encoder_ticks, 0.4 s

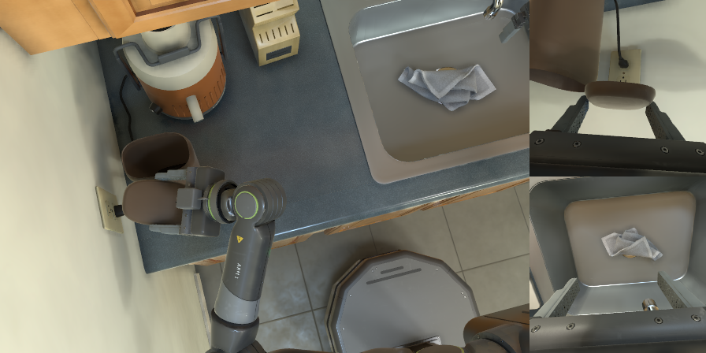R joints 48 11 68 13 -115 8, 641 -233 1100, 0 0 -100, 0 100 0, 110. L joints 10 53 118 -1 -110 73, 457 574 1213, 27 79 -55, -95 32 -1, 80. Torso joints 916. Camera 291 428 2151, 17 -4 -98, -24 -97 0
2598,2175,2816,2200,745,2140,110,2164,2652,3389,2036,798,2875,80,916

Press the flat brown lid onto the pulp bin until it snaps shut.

2595,2175,2823,2200,741,2141,110,2362,2520,3188,1898,785,2767,70,916
